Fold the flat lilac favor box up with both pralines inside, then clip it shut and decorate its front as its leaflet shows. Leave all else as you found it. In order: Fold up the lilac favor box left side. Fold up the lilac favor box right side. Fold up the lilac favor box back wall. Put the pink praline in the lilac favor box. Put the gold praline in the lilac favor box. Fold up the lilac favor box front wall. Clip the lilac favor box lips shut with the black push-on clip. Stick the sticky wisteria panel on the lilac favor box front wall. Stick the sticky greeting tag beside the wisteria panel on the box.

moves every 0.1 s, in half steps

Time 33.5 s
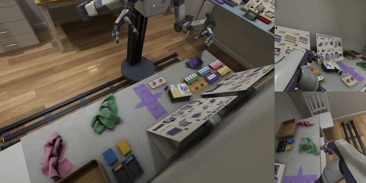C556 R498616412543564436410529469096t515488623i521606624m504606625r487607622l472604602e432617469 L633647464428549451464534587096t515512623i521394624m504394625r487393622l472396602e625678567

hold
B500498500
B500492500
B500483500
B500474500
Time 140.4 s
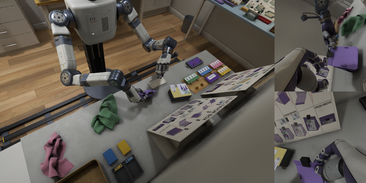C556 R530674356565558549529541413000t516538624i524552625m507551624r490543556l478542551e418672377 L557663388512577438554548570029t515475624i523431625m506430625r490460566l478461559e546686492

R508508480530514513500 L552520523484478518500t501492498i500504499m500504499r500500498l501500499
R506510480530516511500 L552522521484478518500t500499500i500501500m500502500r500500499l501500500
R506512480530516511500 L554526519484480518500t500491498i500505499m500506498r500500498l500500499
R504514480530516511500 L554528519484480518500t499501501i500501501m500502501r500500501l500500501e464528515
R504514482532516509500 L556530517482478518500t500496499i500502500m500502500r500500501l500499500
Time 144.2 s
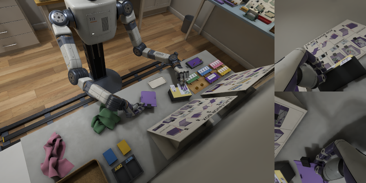C556 R529688345581517556502595468000t515538624i524552625m506552624r490543556l478542551e428671381 L600685391520553418487585551000t515462625i524447626m506447626r490460566l478461560e527699491

Lt500499500i500503499m500501500
Lt500495498i499504498m500502498l501500499
Lt501490496i499505498m500504498r500500497l501500497
Lt501488495i498506497m500504497
L500498500r500500497l501500497
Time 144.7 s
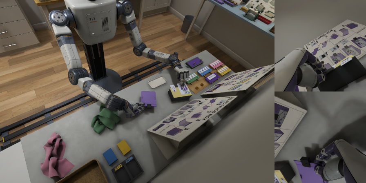C556 R529688345581517556502595468000t515538624i524552625m506552624r490543556l478542551e428671381 L600685391520553418487585551000t516460624i524448626m506448625r490460563l479461557e527699490

L500494500i498507497r500500497l501500497
L500486498t501490497
L500478498t501491497m499505498r500500497l500500498
L500468494
Ri498493497 L502460492r500499497l500499498
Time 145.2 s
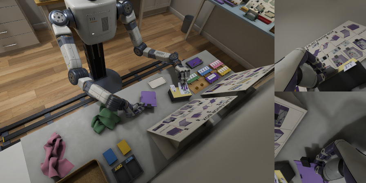C556 R529688345581517556502595468000t515538624i524552625m506552624r490543556l478542551e428671381 L600680390520553418487585551000t515460624i524449625m506448625r490460559l479461554e529698490

L502452490
L498446490
L474446489500504500500i498506498r499499499l500499499e504494492
L448450485502506500500
L424470475502508500500
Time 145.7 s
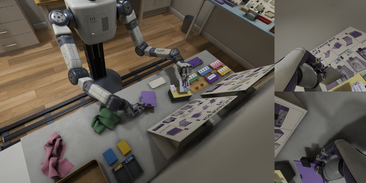C556 R529688345581517556502595468000t515538624i523552625m506552624r490543556l478542551e428671381 L595667387518554418488584552000t515460624i524449626m506448625r490459557l479459552e531696488

L413488464502510500500m500504498r500499499l500499499
L407496460502512500500e476514498
L405498460502512500500e484510504
L405500458502512500500e492506508
L405502456502512500500e492504504
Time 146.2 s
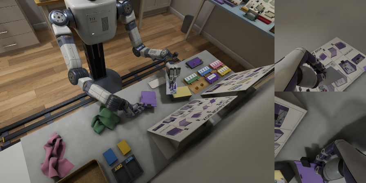C556 R529688345581517556502595468000t515538624i523552625m506552624r490543556l478542551e428671381 L571665377511555417494583555000t515460624i523449626m506448625r490458556l478458551e526699489

L409506454502512500500e496502500
L409510452502512502500e494502494
L409508452502512502500e496500490
L413508454502512500500e498498488
L431506465500510500500e504496490
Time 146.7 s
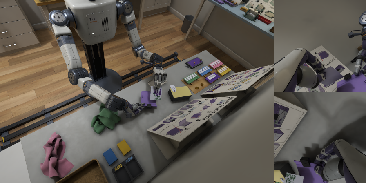C556 R529688345581517556502595468000t515538624i523552625m506552624r490543556l478542551e428671381 L546667366502557418499582557000t515460624i523449626m506448625r490458556l478458551e524699487

Re494498496 L450506475500508500500e508494496
L476502488e508494498
Le504496500
R500500500
hold
L500502500
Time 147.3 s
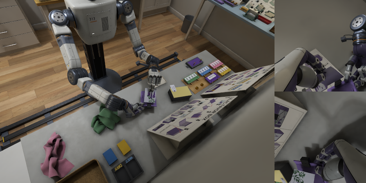C556 R529688345581517556502595468000t515538624i523552625m506552624r490543556l478542551e427671380 L539668362499557418501582557000t515460624i523449626m506448625r490458556l478458551e525698486

L498510496506498500500e496502496
L496518494510494500500e492502494
L496518500518496500500e502498494
L498520510526498501500e510494494
L502518514528498499500
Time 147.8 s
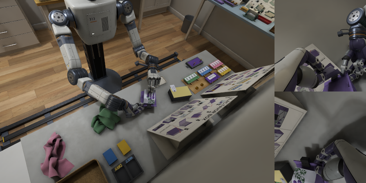C556 R529688345581517556502595468000t515538624i523552625m506552624r490543556l478542551e427671380 L539672363501567426500574567000t515460624i523449626m506448625r490458556l478458551e525698485

L502520514528498501500
L500518510528498501500
Rt500512496m500497499 L500520506530500501500
L500518500530500501500
L502516498530500501500
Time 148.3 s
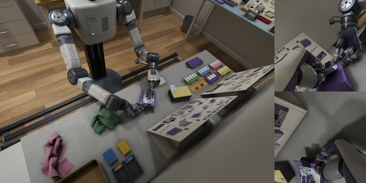C556 R529688345581517556502595468000t515538624i523552625m506552625r490543556l478542551e427671380 L539678366502584445499555584000t515460624i523449625m506448625r490458556l478458551e529695481

L500512496530498501500
L500510494526498501500
L500510496516500498500
L500512498
L500512500
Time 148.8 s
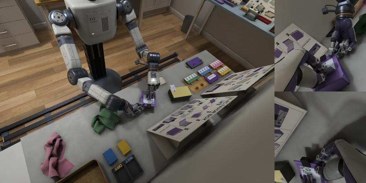C556 R529688345581517556502595468000t515538624i523552625m506552625r490543556l478542551e427671380 L539682365503592461499539592000t515460624i523449625m506448625r490458556l478458551e531691475

L500512500
hold
hold
L498504500
L498500500
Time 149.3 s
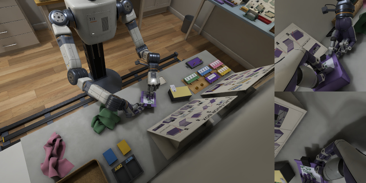C556 R529688345581517556502595468000t515539624i523552625m506552625r490543556l478542551e427671380 L540682366503592461499539592000t515460624i523449625m506448625r490458556l478458551e531691475

L498496498t503490497r500499499
L498496498
hold
hold
Lt501495498i499503499m500502499
